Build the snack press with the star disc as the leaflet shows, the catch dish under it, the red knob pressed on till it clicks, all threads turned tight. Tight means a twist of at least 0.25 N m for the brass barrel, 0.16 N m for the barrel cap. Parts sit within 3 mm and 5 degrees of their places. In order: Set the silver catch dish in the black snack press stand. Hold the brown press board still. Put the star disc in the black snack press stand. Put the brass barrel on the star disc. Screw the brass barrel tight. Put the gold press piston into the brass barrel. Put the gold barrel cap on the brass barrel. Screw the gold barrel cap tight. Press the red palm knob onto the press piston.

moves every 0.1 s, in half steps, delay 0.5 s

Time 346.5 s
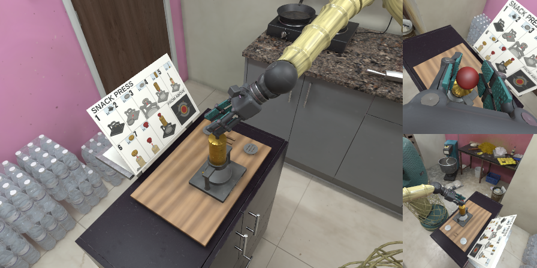C546 R505647400423564495493499600041e636578479

R501504498
R501510498
R501512498
R501512498
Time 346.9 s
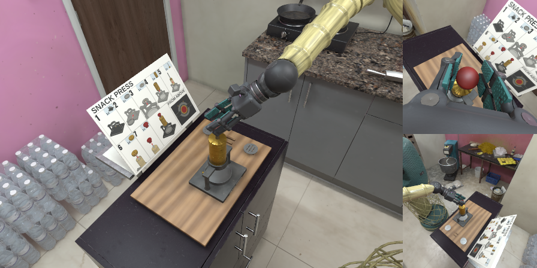C546 R505646400423564495493499600041e636578479

R501506498
R501502498
hold
hold
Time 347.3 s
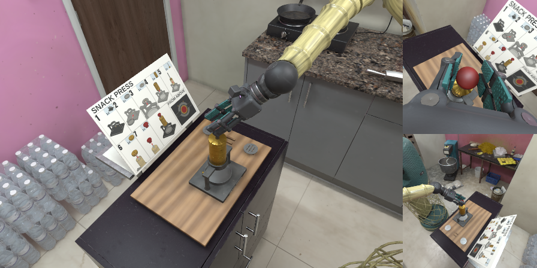C546 R505648400423564496493499600041e636579480

R501502498500500500524
hold
hold
R498500499
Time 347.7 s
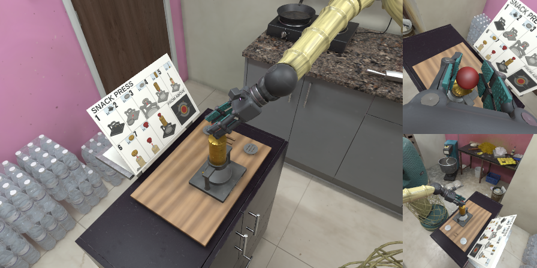C546 R505649400423564496494499600041e635579480

hold
hold
R503498500
R506494499
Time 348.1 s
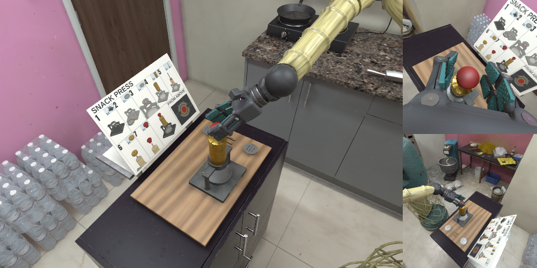C546 R505650400423564495494499600066e635580480

R514482501500500500512
R528464505
R541444512500500500530
R548428519
R546424521500500500521
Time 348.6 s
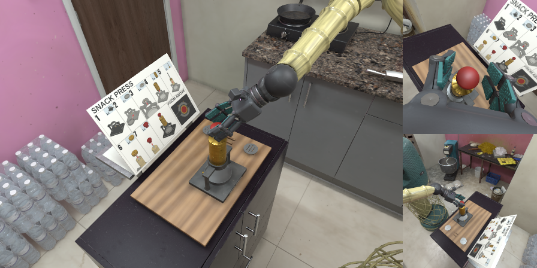C546 R505650400423564495494499600065e635580480

R536432518
R524452515501500498506
R511472508
R503488502
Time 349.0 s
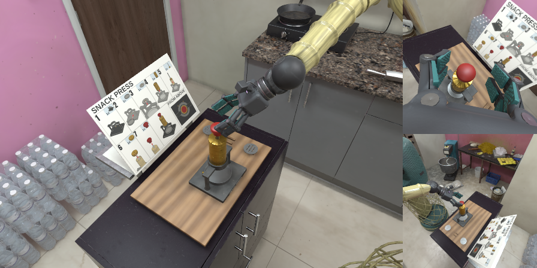C546 R510643402423564495493499600089e643579481

R500494500
hold
hold
R501500498
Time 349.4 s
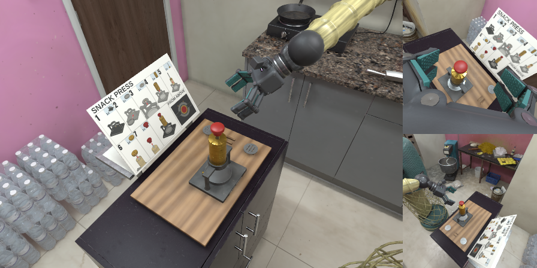C546 R519629406423564495493499600112e656579483

hold
hold
hold
hold
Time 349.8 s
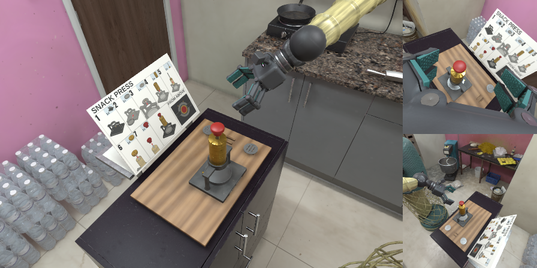C546 R519627406423564496493499600112e657579483

hold
hold
hold
hold
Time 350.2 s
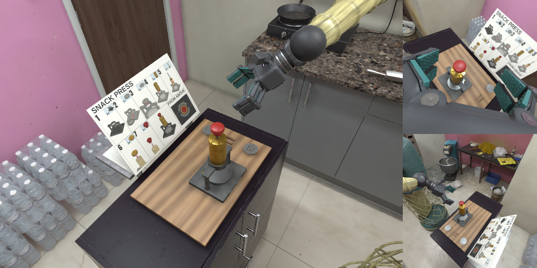C546 R519627406423564496493499600112e657579483

hold
hold
hold
hold
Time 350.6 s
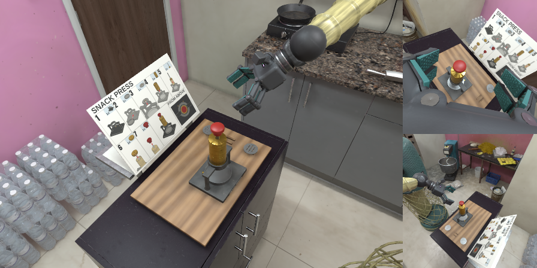C546 R519627406423564496493499600112e657579483

done
